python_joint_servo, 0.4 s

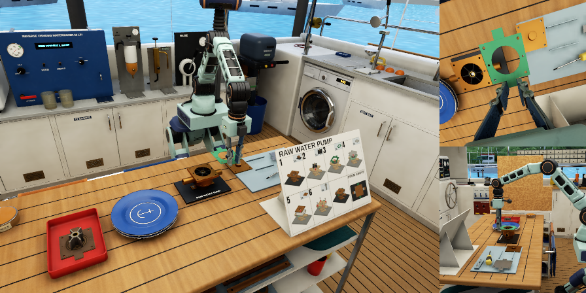R joints 12 36 -2 76 2 68 -14, 592 -131 141, 0 1 -100, 0 100 1, 23. Torso joints 237. Base. Camera 1389 -648 745, -75 43 -50, 47 88 5
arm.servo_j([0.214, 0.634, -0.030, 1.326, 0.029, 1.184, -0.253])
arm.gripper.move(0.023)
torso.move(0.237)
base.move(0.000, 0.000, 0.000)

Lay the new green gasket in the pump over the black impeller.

arm.servo_j([0.362, 0.772, -0.044, 1.105, 0.038, 1.264, -0.407])
arm.gripper.move(0.000)
